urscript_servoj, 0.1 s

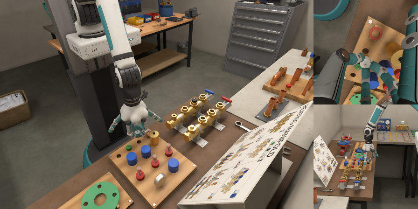R joints 11 43 111 0 25 14, 535 -89 59, 1 0 -100, 91 -42 1, 17, tips 0 -17 145, 104 -34 137, 9 13 146, -9 13 146, -102 -33 138. Torso joints 785. Base. Camera 997 -326 585, -64 47 -61, 62 78 -5
servoj([0.1870, 0.7578, 1.9386, 0.0011, 0.4370, 0.2489])
rq_move(228)
set_thumb([0.000, -0.017, 0.145])
set_index([0.104, -0.034, 0.137])
set_middle([0.009, 0.013, 0.146])
set_ring([-0.009, 0.013, 0.146])
set_little([-0.102, -0.033, 0.138])
set_torso([0.785])
set_base([0.000, 0.000, 0.0000])

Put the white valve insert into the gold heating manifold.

servoj([0.1403, 0.6794, 1.9595, 0.0004, 0.4975, 0.2962])
rq_move(252)
set_thumb([0.000, 0.002, 0.133])
set_index([0.100, -0.032, 0.140])
set_middle([-0.001, -0.002, 0.136])
set_ring([0.002, -0.003, 0.134])
set_little([-0.096, -0.031, 0.142])
set_base([0.000, 0.000, -0.0001])
